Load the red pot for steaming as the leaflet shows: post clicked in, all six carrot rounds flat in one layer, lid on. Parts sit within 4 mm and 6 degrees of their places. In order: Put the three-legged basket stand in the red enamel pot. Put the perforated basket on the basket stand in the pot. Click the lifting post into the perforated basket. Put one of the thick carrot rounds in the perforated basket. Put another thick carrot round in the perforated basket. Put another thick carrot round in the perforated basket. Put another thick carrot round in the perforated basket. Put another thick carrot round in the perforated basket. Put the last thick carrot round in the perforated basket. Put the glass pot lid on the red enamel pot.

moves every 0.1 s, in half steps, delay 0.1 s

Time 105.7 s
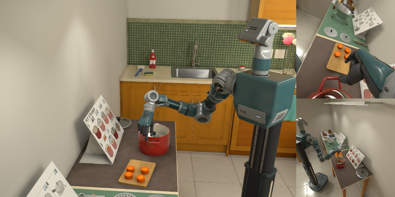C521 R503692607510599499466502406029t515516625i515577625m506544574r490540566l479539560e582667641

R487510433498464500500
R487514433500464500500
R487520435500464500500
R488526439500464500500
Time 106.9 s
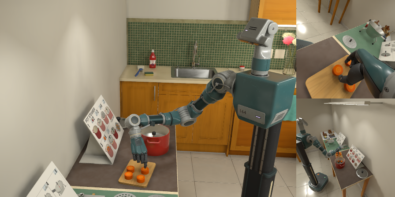C521 R497714580510599504525502403029t515516625i515577625m506544574r490540566l479539560e559667629

R502506500500500500500
hold
hold
hold
hold
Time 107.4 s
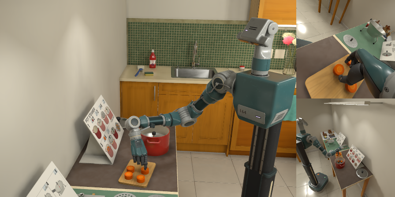C521 R497715580510599504525502403029t515516625i515577625m506544574r490540566l479539560e558667629

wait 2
R502502500t500498500i500503500
R504506501
R504514501
R504520501500500502500
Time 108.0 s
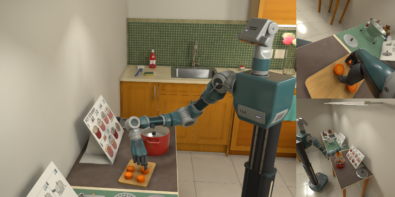C521 R497717580510599504525502403032t515514625i515580625m506544574r490540566l479539560e559668629

R504524499
R504524499
R502516500
R502508500
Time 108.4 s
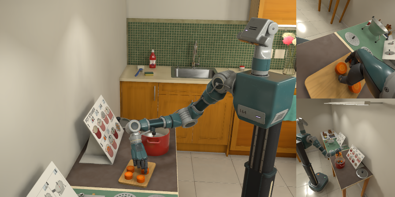C521 R497722580509599505525502403032t515514625i515580625m506544574r490540566l479539560e559669627

R502504500
hold
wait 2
Rt500506500i500495500
hold
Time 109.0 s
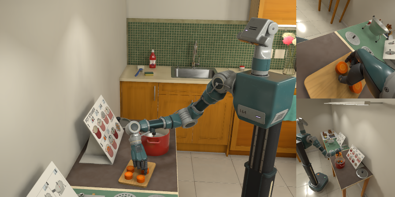C521 R497722580509599505525502403031t515515625i515579625m506544574r490540566l479539560e559669627

Rt500506500i500495500
Rt500505500i500495500
Rt500504500i500495500
Rt500500499i500498500
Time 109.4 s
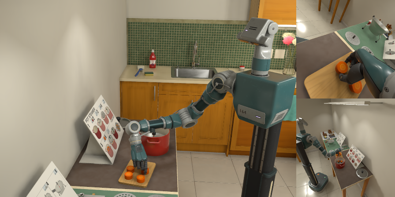C521 R497722580509599505525502403023t515521625i515574626m506544574r490540566l479539560e559669627

Rt500504499i500496499
Rt501509498i501491498m500500497r500501498l500500498
Rt501513498i501489498r500500497l501500497
Rt501512498m500500497
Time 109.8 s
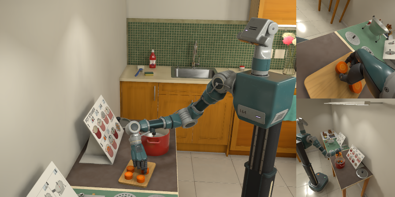C521 R497722580509599505525502403021t515522624i515573625m506544571r490540564l479539557e559669627

R504494499i501489498m500500497r500500497l501501497
R504486499m500500497r500500497
R502472501m500500497l500500498
R502458501m500500497r500500497l500500498
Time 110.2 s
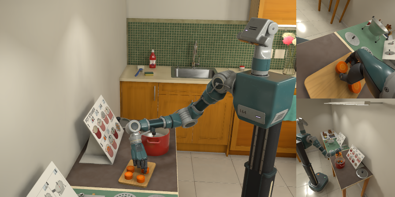C521 R497718581509599505525502403021t515522624i515573625m506544568r490540561l479540555e559668628

R506442507
R511426518500502500500m500500497r500501497l500501498e504488522
R515418533500504500500
R521420548500506498500m500500497l500501498
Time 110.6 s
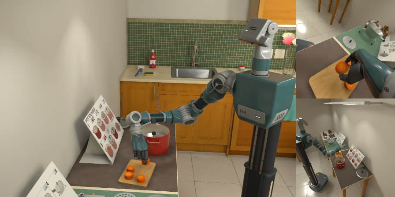C521 R499703586509600504523502403021t515522624i515573625m506544565r490541558l479540553e560666633

R527430565500506498500m500501498r499501499e523460564
R533442578500506500500e533454572
R535454586500506500500e541450570
R537466589500506498500t500511498r500501499l500501499e546456558
